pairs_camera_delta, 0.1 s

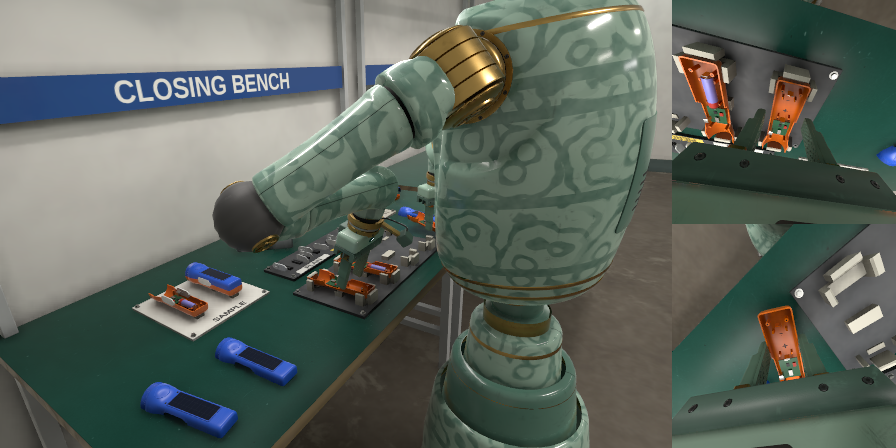R 283 1 1147, 2 92 40, -87 21 -44, 38. L 31 110 849, -19 85 50, -58 32 -75, 51. Base. Camera 452, -5 -94 -35

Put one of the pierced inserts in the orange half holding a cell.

R: position x=-17 y=-19 z=-26 rotation rx=-0.4 ry=-3.2 rz=-1.3 grip=-10 | L: position x=-29 y=-16 z=+17 rotation rx=-1.3 ry=+0.6 rz=-1.6 grip=-33 | base forward=+0 left=+0 turn_left=+0.0
